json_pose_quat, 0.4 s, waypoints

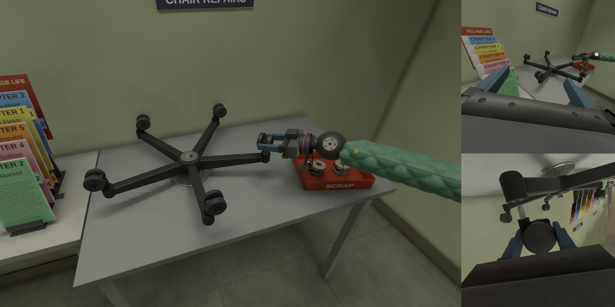R 740 -263 164, 60 77 -22, -79 61 0, 57. L 456 488 333, 78 -63 -7, -63 -77 -12, 110. Base. Head -12 37. Camera 141 -18 598, 78 -17 -61, -21 -98 0
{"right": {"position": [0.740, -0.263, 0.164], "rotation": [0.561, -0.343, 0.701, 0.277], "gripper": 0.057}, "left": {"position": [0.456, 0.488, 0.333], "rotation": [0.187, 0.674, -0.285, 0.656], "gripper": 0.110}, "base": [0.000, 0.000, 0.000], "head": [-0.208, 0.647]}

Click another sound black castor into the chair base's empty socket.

{"right": {"position": [0.741, -0.263, 0.149], "gripper": 0.048}}
